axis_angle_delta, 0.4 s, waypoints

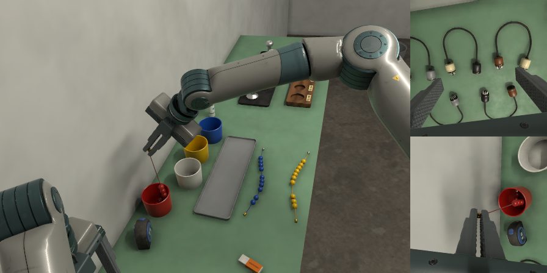R 814 -432 231, 63 0 -78, -77 17 -62, 7. L 722 -21 244, 0 0 -100, 0 -100 0, 128. Camera 385 157 830, 32 -71 -63, -94 -33 -11

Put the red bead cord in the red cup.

right position: 1.7 1.0 -11.9; rotation: -0.53 -0.82 0.20 0.1; gripper: 0.0
left position: 0.0 0.0 0.0; rotation: -0.84 -0.52 0.16 0.1
